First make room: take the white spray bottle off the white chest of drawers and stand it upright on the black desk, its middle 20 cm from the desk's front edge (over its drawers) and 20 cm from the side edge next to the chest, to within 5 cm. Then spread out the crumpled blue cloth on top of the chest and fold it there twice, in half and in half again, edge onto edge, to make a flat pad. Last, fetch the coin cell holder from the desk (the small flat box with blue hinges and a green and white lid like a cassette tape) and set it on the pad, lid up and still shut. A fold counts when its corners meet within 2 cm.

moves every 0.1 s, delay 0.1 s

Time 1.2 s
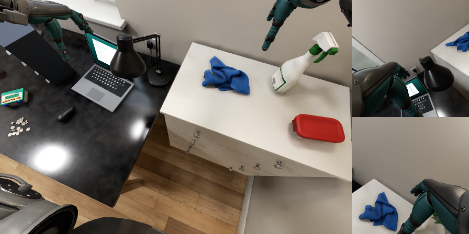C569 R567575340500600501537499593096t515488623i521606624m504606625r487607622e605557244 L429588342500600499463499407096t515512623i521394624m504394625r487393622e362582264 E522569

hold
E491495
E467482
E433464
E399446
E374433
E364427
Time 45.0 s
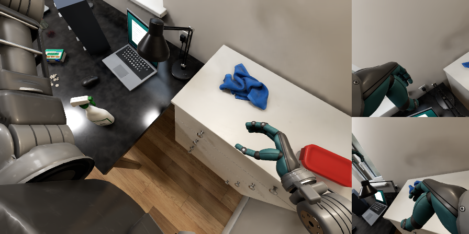C569 R555609275432557546556500583060t515510624i521584625m504584625r488585622e593607147 L489556404498600498436498423045t515483624i521423625m504423625r488423622e415553336 E547569

hold
hold
hold
hold
L498499499
L496497497501500501500
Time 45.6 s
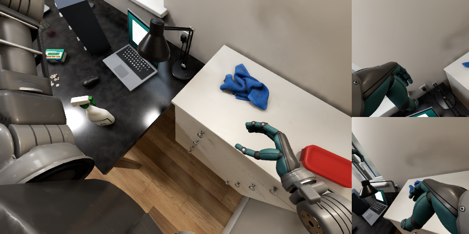C569 R555609275432557546556500583060t515510624i521584625m504584625r488585622e593607147 L489556404499600499436498423045t515483624i521423625m504423625r488423622e415553336 E547569

L495496494502500501500e491497496
L494495493503500502500e490495495
L491495491503500502500e487496494
L490496490503500502500e486498494
L489498488503500502500e484498493
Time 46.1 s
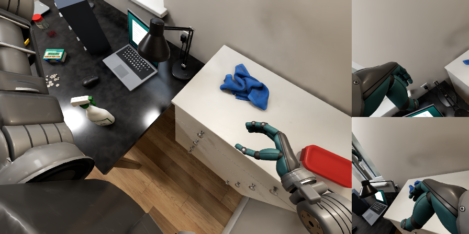C569 R555609275431557546556500583060t515510624i521584625m504584625r488585622e593607147 L486554401496600503436500423045t515483624i521423625m504423625r488423622e411552334 E547569

L488500486503500502500e482499492
L488502484502500502500e481501491
L488505482502500502500e481503491
L489509480501501502500e480505490
L491513478500502501500e480507490
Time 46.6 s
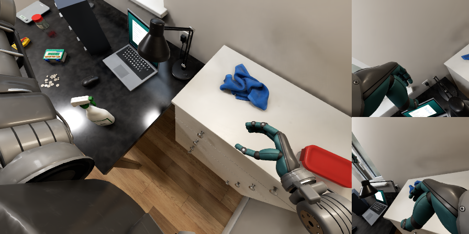C569 R555609275431557546556500583060t515510624i521584625m504584625r488585622e593607147 L480555393492599508436501423045t515483624i521423625m504423625r488423622e402552330 E547569

L493516476500503500500e481510491
L496519474499503500500e483513492
L499521471498504500500e485516493
L502523469498505500500e488516494
L506524467497506499500e489519495
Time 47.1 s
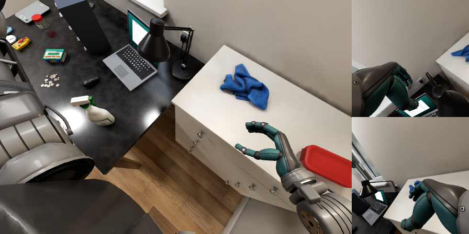C569 R555609275431557546556500583060t515510624i521584625m504584625r488585622e593607147 L478566378492599507431500428045t515483624i521423625m504423625r488423622e391560325 E547569

L510524465497507499500e493519497
L513524463497508499500
L515522462497509498500
Re500500501 L516520461497510498500e499520500
L516518461497510498500e503520502
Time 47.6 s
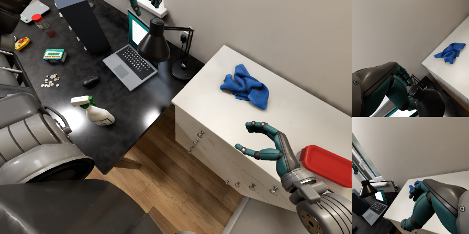C569 R555609275432557546556500583060t515510624i521584625m504584625r488585622e593607147 L484577360496600503422498438045t515483624i521423625m504423625r488423622e388569323 E547569

L519517457498511498500e504520503
L519516456498511498500e507518504
L515513463498509499500e506515504
L513509469498508499500e505512504
L511508472499508499500e505509503
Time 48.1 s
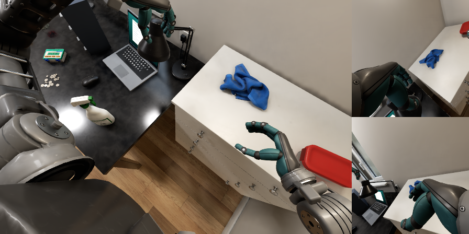C569 R555609275432557546556500583060t515510624i521584625m504584625r488585622e593607147 L492584340499600501412499452045t515483624i521423625m504423625r488423622e391577325 E547569

L509506476499507499500e505509503
L506504482499505499500e504507502
L504503488500503499500e503504501
L502502493e503503501
L501500497500501500500
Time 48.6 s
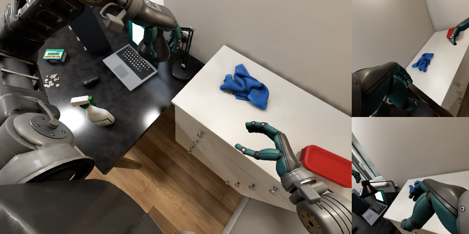C569 R555609275432557546556500583060t515510624i521584625m504584625r488585622e593607147 L495586331500600500409500459045t515483624i521423625m504423625r488423622e392580326 E547569

hold
hold
hold
R504502505499498497500 L509505504500497500500e502493503
R508504509499495494500 L517511508499494500500e514500509
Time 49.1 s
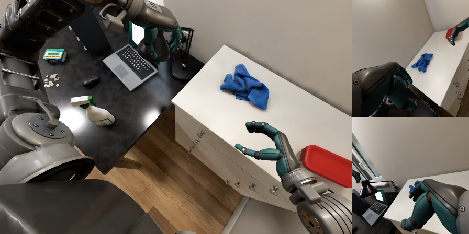C569 R555609275432557546555500583060t515510624i521584625m504584625r488585622e593607147 L495586331500600500409500459045t515483624i521423625m504423625r488423622e393580326 E547569

R511504513499494492500 L522512511500492500500e525513514
R512505513498494491500 L525514510499492500500e532523515
R515506517498492488500 L531518513500490500500e540525515
R518509521497490485500 L538523516500487500500e547527514
R520509523497489484500 L543525518500486501500
